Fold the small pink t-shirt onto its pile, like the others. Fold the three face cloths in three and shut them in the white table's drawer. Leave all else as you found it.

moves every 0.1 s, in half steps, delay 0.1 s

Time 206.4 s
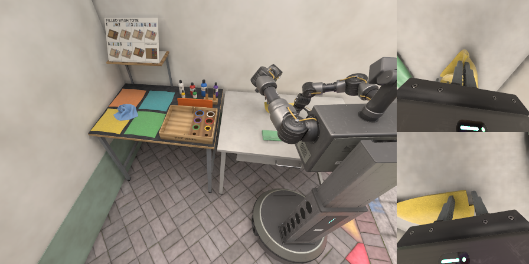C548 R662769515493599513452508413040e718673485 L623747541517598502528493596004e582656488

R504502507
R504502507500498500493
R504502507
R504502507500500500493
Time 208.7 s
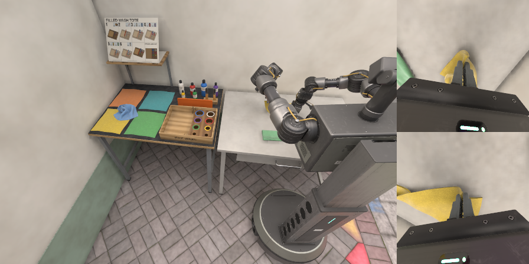C548 R665757521492599513456508410004e720664486 L622743541517598503527493596004e581652487

R507426519500488500500e507442500 L496464500499496503500
R507426519500486500500 L496460500499496503500
R507426519498484501500 L497456499499494503500
R507426519498482501500 L496454498501494502500
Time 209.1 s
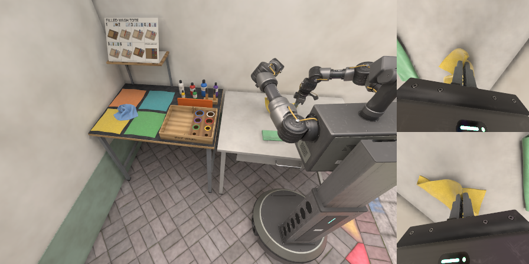C548 R667742525491599512464508407004e722652486 L621735541516599503525493597004e581647487

R506422522498480501500 L495448499502492503500
R508424521498480501500 L492448498500492504500
R505432520500484500500 L495450499499492503500
R506434522500488500500 L497448499501494502500
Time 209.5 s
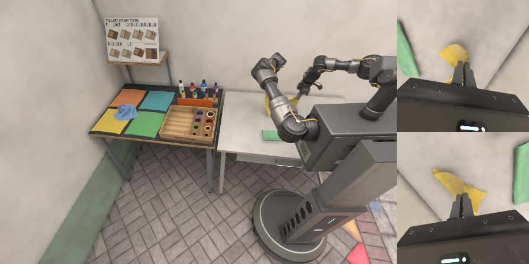C548 R668726530489599509477507403004e721643484 L620725541513599504520493598004e580640485

R506440522499490498500 L497450502501494502500
R503442521502492499500 L497448507502494499500
R502444522503494498500 L499448510502494499500
R503444524503494498500 L501446513502494499500
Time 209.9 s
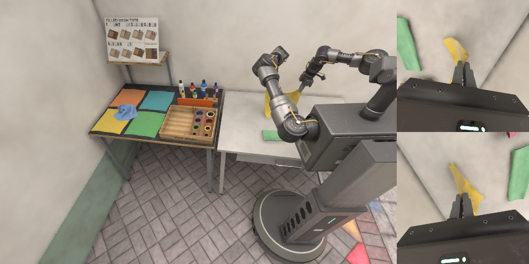C548 R669714534489599509483507402004e718635483 L619714542513599506516492598004e580634484

R503446524e469466483 L502446515502494499500
R504450523504496500500e475464485 L500448516502494499500
R502456520e479468485 L500454516
R503462517504496500500e479472489 L502458515502496499500
